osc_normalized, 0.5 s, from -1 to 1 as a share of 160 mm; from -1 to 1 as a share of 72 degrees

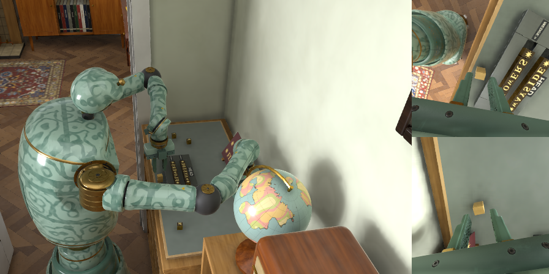R 599 -153 914, 0 0 -100, -100 -9 0, 35. L 341 68 922, -1 0 -100, 100 7 -1, 29. Base. Camera 58 -1117 1941, 30 76 -58, 94 -33 5

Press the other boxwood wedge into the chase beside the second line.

[0.000, 0.000, 0.000, 0.000, 0.000, 0.000, 0.37, 0.000, 0.011, -0.109, 0.000, 0.000, 0.000, 0.57, 0.000, 0.000, 0.000]
